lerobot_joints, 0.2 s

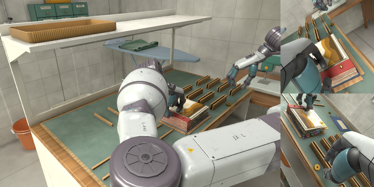R joints 139 51 -85 139 82 -65 43, 514 -16 122, 0 0 -100, 63 78 0, 21, tips 21 48 153, 30 90 155, 6 89 155. L joints 120 92 -78 125 120 -66 -39, 517 361 60, -5 -5 -100, -37 93 -2, 15, tips 24 -34 133, 26 -82 135, 9 -55 81. Torso joints 285. Base. Camera -109 792 519, 83 -36 -43, -41 -91 -2
{"right_j1.pos": 138.7, "right_j2.pos": 50.8, "right_j3.pos": -85.2, "right_j4.pos": 139.3, "right_j5.pos": 82.2, "right_j6.pos": -64.7, "right_j7.pos": 43.1, "right_grip.pos": 18, "right_thumb_x.pos": 21.1, "right_thumb_y.pos": 48.2, "right_thumb_z.pos": 152.8, "right_index_x.pos": 29.7, "right_index_y.pos": 90.2, "right_index_z.pos": 154.7, "right_middle_x.pos": 5.7, "right_middle_y.pos": 88.7, "right_middle_z.pos": 154.6, "left_j1.pos": 119.8, "left_j2.pos": 92.3, "left_j3.pos": -77.9, "left_j4.pos": 124.5, "left_j5.pos": 119.8, "left_j6.pos": -66.0, "left_j7.pos": -39.0, "left_grip.pos": 12, "left_thumb_x.pos": 24.0, "left_thumb_y.pos": -33.5, "left_thumb_z.pos": 133.3, "left_index_x.pos": 25.8, "left_index_y.pos": -82.4, "left_index_z.pos": 134.9, "left_middle_x.pos": 8.5, "left_middle_y.pos": -54.8, "left_middle_z.pos": 81.2, "t1.pos": 285.0, "forward.pos": 0.0, "left.pos": 0.0, "turn_left.pos": 0.0}

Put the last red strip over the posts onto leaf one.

{"right_j1.pos": 138.7, "right_j2.pos": 50.8, "right_j3.pos": -85.2, "right_j4.pos": 139.3, "right_j5.pos": 82.2, "right_j6.pos": -64.7, "right_j7.pos": 43.1, "right_grip.pos": 18, "right_thumb_x.pos": 21.6, "right_thumb_y.pos": 48.7, "right_thumb_z.pos": 153.0, "right_index_x.pos": 29.6, "right_index_y.pos": 90.7, "right_index_z.pos": 154.6, "right_middle_x.pos": 5.7, "right_middle_y.pos": 88.7, "right_middle_z.pos": 154.6, "left_j1.pos": 120.0, "left_j2.pos": 92.3, "left_j3.pos": -77.5, "left_j4.pos": 124.5, "left_j5.pos": 120.0, "left_j6.pos": -66.4, "left_j7.pos": -38.8, "left_grip.pos": 13, "left_thumb_x.pos": 24.0, "left_thumb_y.pos": -33.9, "left_thumb_z.pos": 133.4, "left_index_x.pos": 25.5, "left_index_y.pos": -82.5, "left_index_z.pos": 135.1, "left_middle_x.pos": 8.5, "left_middle_y.pos": -54.2, "left_middle_z.pos": 81.6, "t1.pos": 285.0, "forward.pos": 0.0, "left.pos": 0.2, "turn_left.pos": 0.0}
